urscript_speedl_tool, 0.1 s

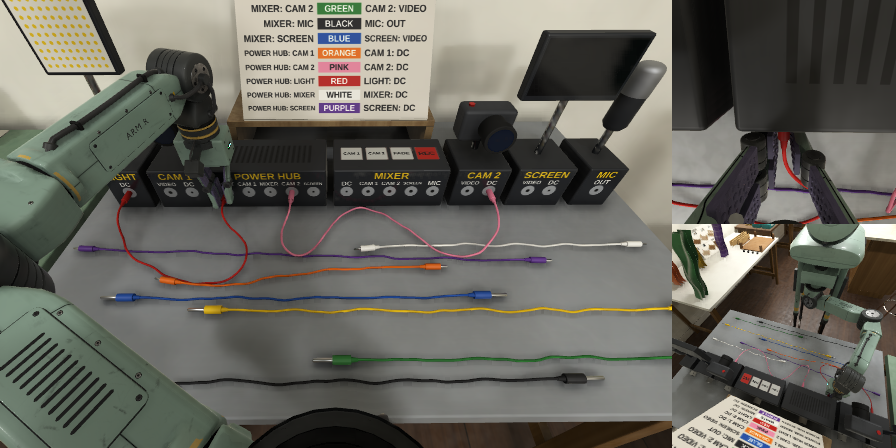R -232 444 514, 0 100 4, 100 0 2, 11. Base. Head 0 46. Camera 1323, 0 72 70, 100 0 0

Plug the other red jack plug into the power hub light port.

speedl(in_tool([0.000, 0.000, 0.000, 0.00, 0.00, 0.00]), a=5)
rq_move(255)
set_base([0.000, 0.000, 0.00])
set_head([0.00, 0.00])
